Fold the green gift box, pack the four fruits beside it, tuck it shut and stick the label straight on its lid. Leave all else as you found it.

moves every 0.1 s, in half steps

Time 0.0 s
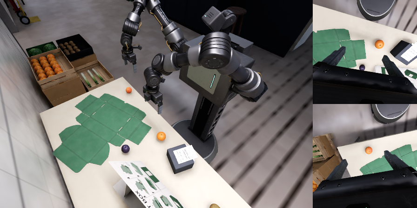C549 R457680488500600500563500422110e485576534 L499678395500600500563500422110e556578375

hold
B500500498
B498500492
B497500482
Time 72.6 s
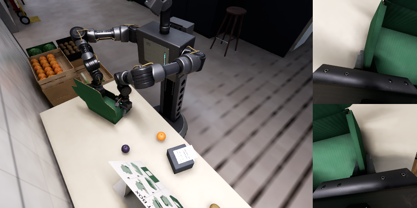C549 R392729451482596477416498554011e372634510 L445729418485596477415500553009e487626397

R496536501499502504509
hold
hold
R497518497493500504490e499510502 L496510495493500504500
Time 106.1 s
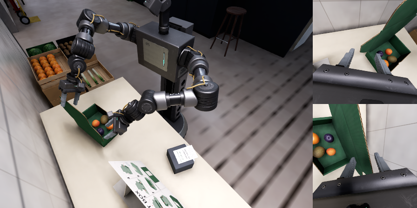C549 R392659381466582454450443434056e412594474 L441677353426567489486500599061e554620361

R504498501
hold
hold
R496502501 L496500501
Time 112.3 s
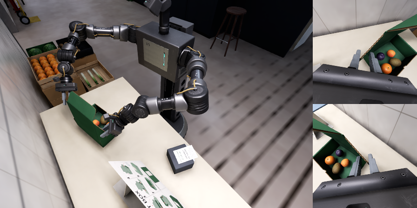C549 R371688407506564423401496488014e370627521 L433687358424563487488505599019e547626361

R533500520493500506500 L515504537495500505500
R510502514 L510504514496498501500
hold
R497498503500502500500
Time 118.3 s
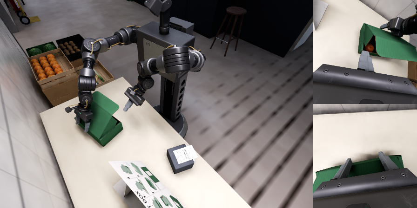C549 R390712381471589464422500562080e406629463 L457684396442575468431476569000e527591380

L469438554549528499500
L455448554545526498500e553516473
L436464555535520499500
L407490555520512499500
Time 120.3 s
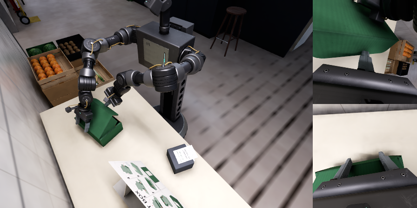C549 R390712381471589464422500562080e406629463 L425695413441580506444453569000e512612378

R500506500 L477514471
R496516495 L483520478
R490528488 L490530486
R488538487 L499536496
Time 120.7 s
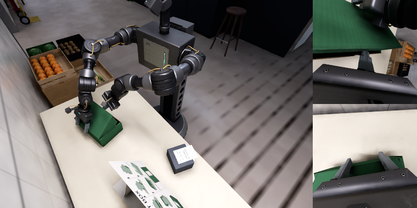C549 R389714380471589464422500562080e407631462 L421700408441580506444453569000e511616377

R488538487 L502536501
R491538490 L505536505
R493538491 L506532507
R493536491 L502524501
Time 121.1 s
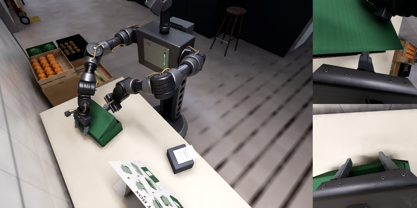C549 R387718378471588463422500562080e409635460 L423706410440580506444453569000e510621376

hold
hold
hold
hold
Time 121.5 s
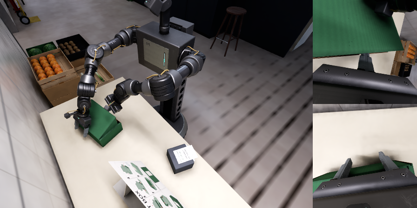C549 R387720377471589464422500562080e410637460 L423708410441580506444454568000e510622376

R496510501 L521492509e510484497
R491512498 L547484518e525474491
R488520495 L573470509e547462483
R487528491 L582462496
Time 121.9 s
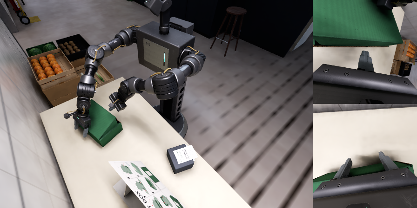C549 R386721377472589465422500563080e411638459 L431705412440580505444454568000e515618374

R489532489 L556470491
R489532489 L522488496
R489530489
R489528491
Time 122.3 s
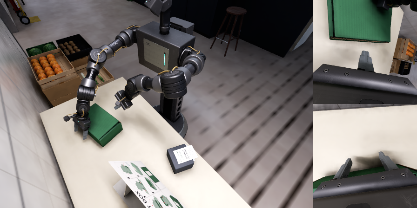C549 R385725375472589464422500562080e413642458 L439701411440580505444454568000e521614372

R492522492
R494520493
R492520494
hold
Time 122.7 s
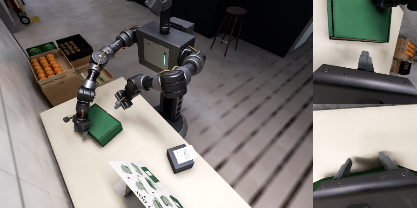C549 R384726375472589465422500562080e415644457 L439701412440580505444454569000e521614372

hold
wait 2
L496504495
L494506493
L492506494
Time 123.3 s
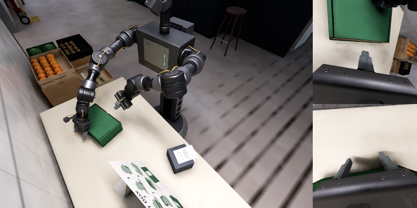C549 R384726375472589465422500562080e415644457 L439701411440580505444454569000e521614372

hold
hold
L497502497
L498502494502500499528
R496506495 L513502480504500501500
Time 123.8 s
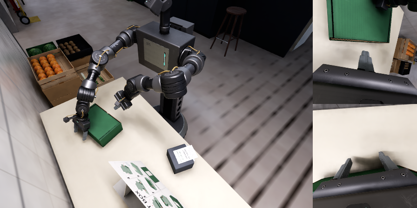C549 R384726375472589465422500562080e415644457 L439701411440580506444453568000e521614372

R501490498497498503500 L533502462511498503500
R507468502 L560502438519498507500
R513444511 L582500421524498510500e650540448
R520418526 L594496414526496511500
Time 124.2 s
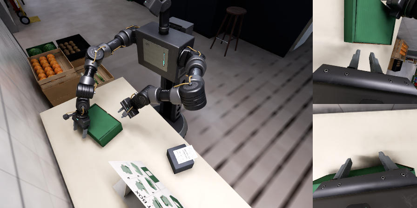C549 R386719376471589464421500562080e411638459 L451701397436576515446442560028e542620363

R519400540500500500497e459408540 L596496413528496511500
R503408562498500492500e440408562 L590498415528498511500
R479428583498502484497e422428584 L590498413527498509500
R458452597498504478500 L588498413527496509500
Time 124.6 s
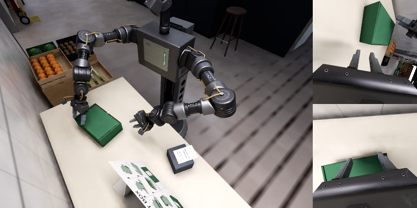C549 R386701389476589462422506562075e399621472 L471701379430566528449427546028e574628360

R447472600497504474497 L588498413525496510500
R440482604497504474500 L591498410526496511500
R440484604497504474497 L591496410528496511500
R440482604497504474500 L591496410528498511500e555522518
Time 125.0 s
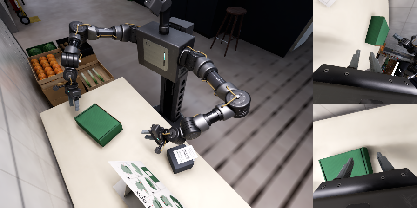C549 R375698408489591460425519564069e382618495 L487700363425556536453417532028e594635365

R440484604497504474497e451500613 L591496410528498511500e537516513
R442484603497504474500 L590496413528498511500
R443482601497504474497 L590496413527496509500
R450486589498502478500 L593498410527496509500
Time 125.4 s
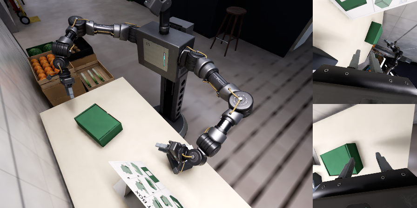C549 R362694431507590458433536565063e373619518 L508699342420541545460409512028e599640367

R460488565498502484497 L587494411526498511500
R477494537499502490500 L577496425524498510500
R492498515501500496497 L560500440519498507500
L534498466512498505500
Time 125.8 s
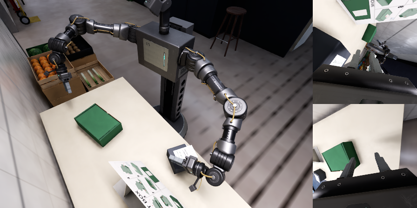C549 R358692438512589457435540565057e371620527 L524699327417529548466406497028e596648366

R500500500500500500497 L511500489
hold
R499500502500500500497
R500500500
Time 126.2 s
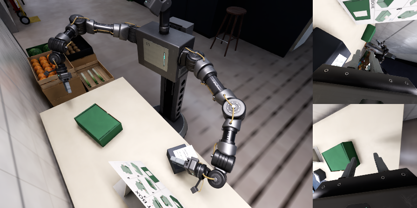C549 R358692438512589457436540565051e371620527 L524698327417528549466406496028e595649365

R501500498500500500497
L500500500
R500500500500500500497 L501498502
L501496502
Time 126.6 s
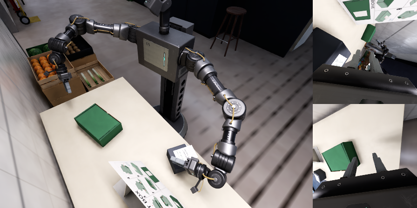C549 R358692438512589457436540565045e371620526 L524698327417528549466406496028e595649365

R501500502500500500497
R500500500
R500500500500500500497
B500500501
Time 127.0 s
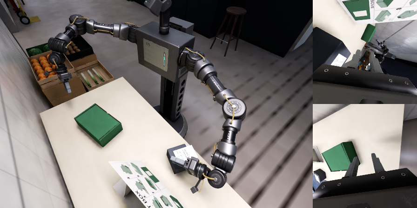C549 R358692438512589457436540565039e371620526 L524698327417528549466406496028e595649365

R500500500500500500497 B498500510
B494500526
R504498499500500500497 L504500501 B489500545
R508496498 L511500501 B486499558
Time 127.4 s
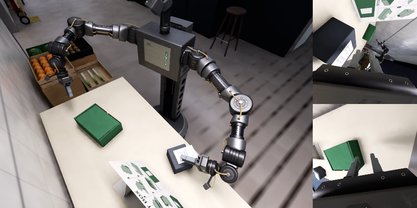C549 R366693426516589458430540560033e372620518 L541698330413528541466406493028e606649372

R508496498501500502497 B486499560
B488499552
R496502501500500500497 B491500535
R490504503 B496500516
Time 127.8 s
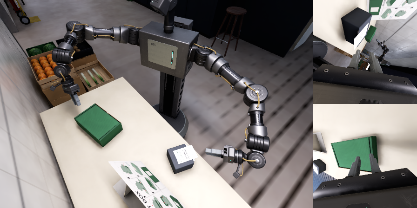C549 R383692409521590461423539550027e375619499 L569698338408528529468406489028e629649390

R491502505499500498497 L489498499
hold
R500502500500500500497
R502498499
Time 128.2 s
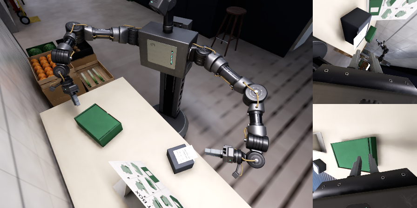C549 R382693410521590461423540550021e375620499 L567698338409528529468406489028e629649391

R502498501500500500497
hold
R498502501500500500497
hold
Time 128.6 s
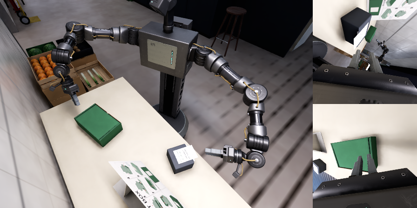C549 R381692410521590461423540550015e375620499 L568698338409528529468406489028e629649391

R500498500500500500497
R502498499
R500500500500500500497
hold
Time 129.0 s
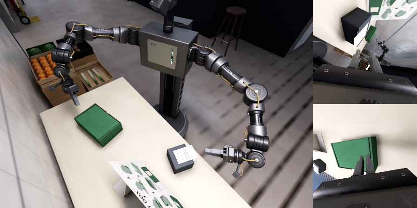C549 R382692410521590461423540550007e375620499 L568698338409528529468406489028e629649391

R498500501500500500497
R501500502
hold
L497506503
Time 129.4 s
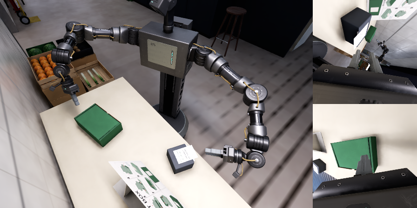C549 R382692410521590461423540550000e375620499 L568698338409528529468406489028e629649391

L491518505
L484536509
L478548512
L471552516
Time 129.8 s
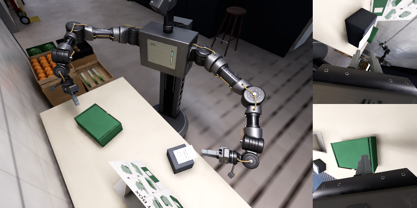C549 R382692410521590461423540550000e375620499 L564706340409528530468406489028e628652390

L460544519
L455532517
L461518515
L473504507500500500494
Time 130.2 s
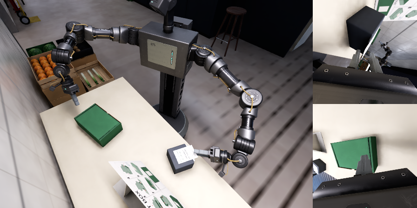C549 R382692410521590461423540550000e375620499 L556712343409528530468406489028e627656390

L487496504
L496492501
hold
L500498500
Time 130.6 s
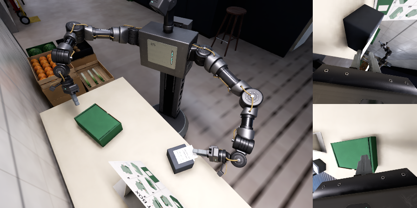C549 R382692410521590461423540550000e375620499 L555711343409528530468406489022e627656390

hold
L500500500500500500478
hold
hold
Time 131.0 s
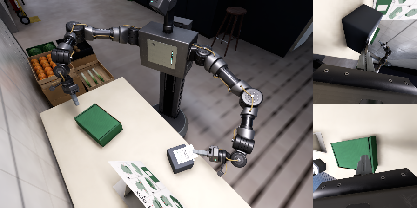C549 R382692410521590461423540550000e375620499 L555710343408527530468406489000e627656390

hold
hold
hold
L505498503
L507490502
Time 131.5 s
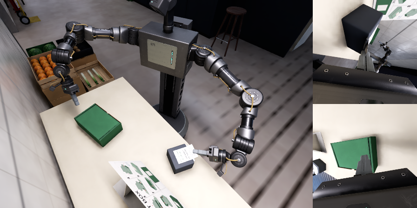C549 R381693410521590461423540550000e375620499 L555710343408527530469406489000e627656390

L512476505
L517460508
L517428510
L511400511499498498500
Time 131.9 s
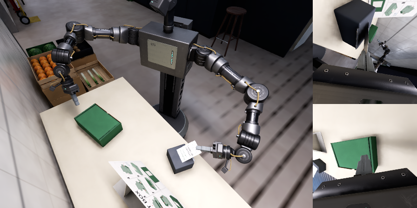C549 R382692410521590461423540550000e375620499 L558699344408528529468406489000e632650392

L473408522501494498500
L427440535503490497500
L395472540503488495500
R499500498 L384488538503488495500
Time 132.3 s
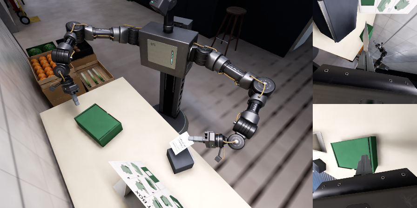C549 R382692410521590461423540550000e375620499 L546688350408530524466407486000e637644396

L380496538503486497500
L376498541503486497500e474508480
L378498540503486497500e464504475
L379498542503486495500e454504467
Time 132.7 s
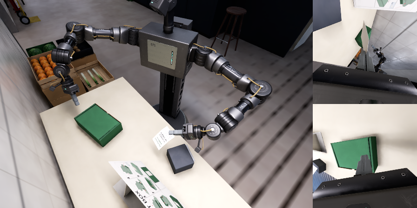C549 R382692410521590461423540550000e375620499 L521687358407532516465408480000e632645392

L380498539503484495500e444506464
L378500540503484495500e435506462
L380500539503486497500e424506459
L378498540503486497500e416506459
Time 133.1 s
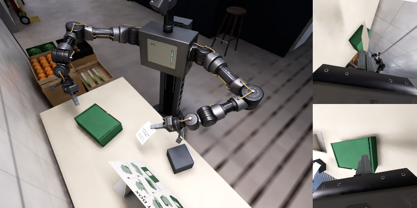C549 R382692410521590461423540550000e375619499 L497687366407535507465410475000e619646385

L378500540503486497500e401506459
L380496539503486495500
L381500541503486495500
L378498540503486495500
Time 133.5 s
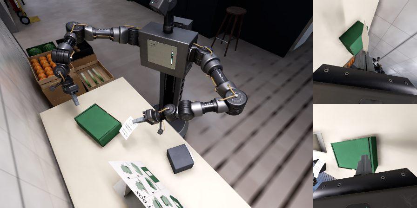C549 R382692410521590461423540550000e375620499 L472686375407538499464412469000e598647377

L382500539503484495500
L381498541503484497500e369496491
L381498541503486497500e363492501
L383498541503486495500e365492508
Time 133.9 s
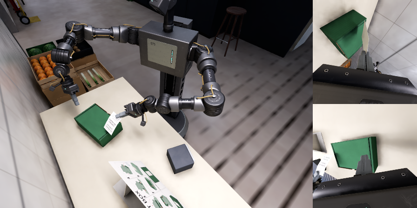C549 R382692410521590461423540550000e375619499 L445686384409541490465414463000e572646375

L383500541503486495500e362492520
L383498541503486495500
L385502542503486495500
L391508547503488497500
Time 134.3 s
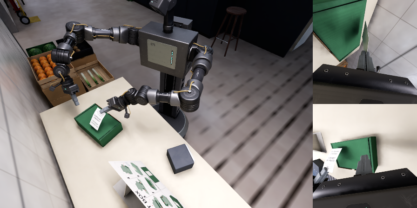C549 R382692410521590461423540550000e375620499 L424686391412544483466416458000e544645380

L409514546e399508547
L438518538
L469514523
hold
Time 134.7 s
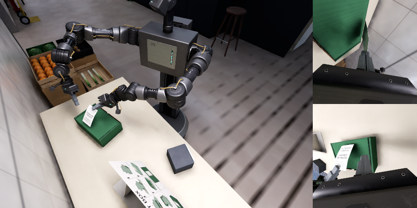C549 R381692410521590461423540550000e375620499 L409689399412544481467416457000e529647388

hold
hold
hold
hold
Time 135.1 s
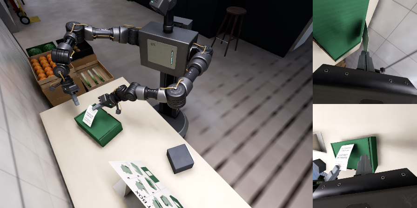C549 R382692410521590461423540550000e375620499 L409689399412544481467416457000e529647388

hold
L502498501
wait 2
L500500500
hold
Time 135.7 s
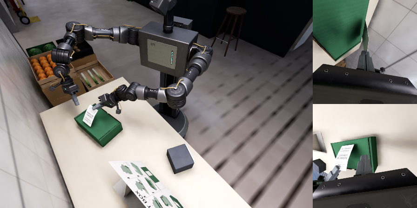C549 R382692410521590461423540550000e375620499 L409689400412544481467416457000e529647388

R508500492 L502508501
R520502476 L505520505500502500500
R535506453 L510530507
R546508433 L513534511
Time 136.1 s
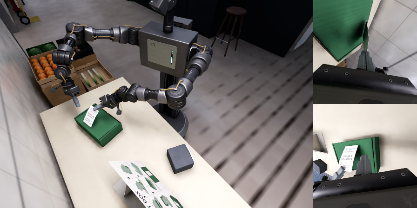C549 R384693407521590461423540550000e377620494 L410692400412544482467416457000e530650387

R556508424 L514536515
R560508423499502502500 L515536517
R554518431 L513534517
R546536440 L511536516e501514502
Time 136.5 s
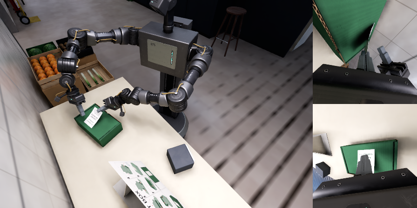C549 R395695392520590460423539550000e384622480 L413699403412544482467416457000e531655387

R532550458 L507534510e501514502
R513554480 L504530507e499520504
R501550498 L504522505
R498538501 L501510504
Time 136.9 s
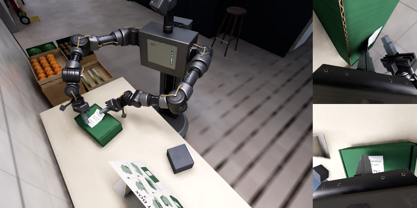C549 R400706384520590460423539550000e388628473 L414706405412544482467416457000e531659388

R501528502
R502520499
R500514500
R500510500
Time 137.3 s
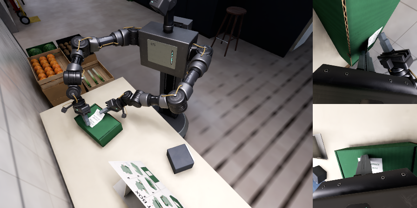C549 R400709384520589460423540550000e388631473 L414706406412544482467416457000e531659388

hold
R500510500
hold
L502500499499500498514
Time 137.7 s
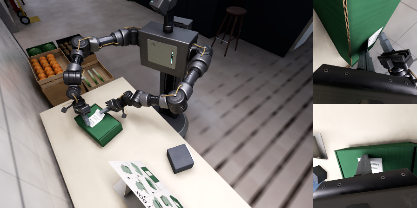C549 R400710384520589460423540550000e387631473 L414707406412544482467416457000e531659388

R500508500 L500494500
L502490499
L508490500500500500500
L518492503
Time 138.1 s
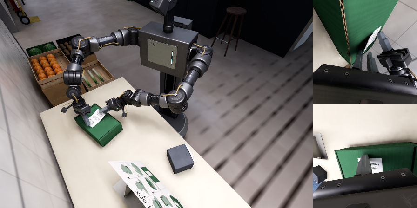C549 R400709384520589460423540550000e387631473 L415705406412545481466416457014e532658388

L537496521
L550502538
L547520551e515514496
L533536553
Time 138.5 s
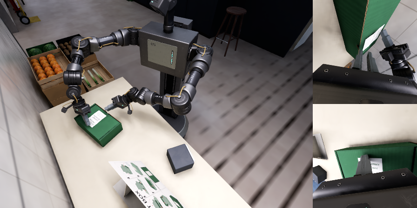C549 R400709384520589460423540550000e387631473 L424706413412544481466416457014e536659386

R500508500 L512552530
R502508501 L497556503
R507508509 L490542486
R516508519 L490520488
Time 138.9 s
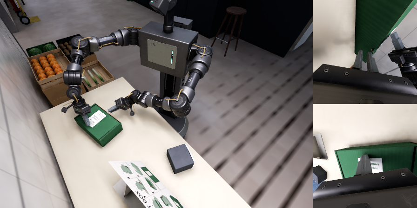C549 R401709385520589459423540550000e387631474 L425715416412545482466416457014e536666388

R526508534
R536512548
R542512553e478496533 L497502497
R544512554
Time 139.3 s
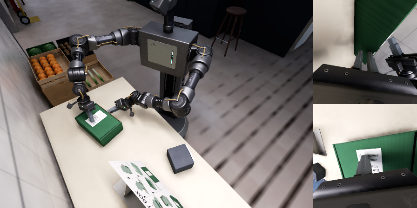C549 R406709392519589459423540550000e383630479 L424716415412544482466416457014e536667388

R544512554
R544512554
R539512549
R532512541
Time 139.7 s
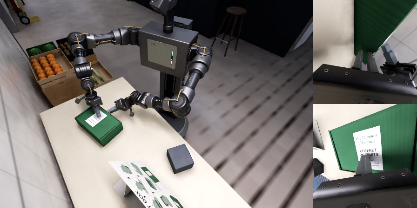C549 R413710400519589458423540550000e379630485 L424716415412544482466416458014e536666388

R520512526
hold
hold
hold
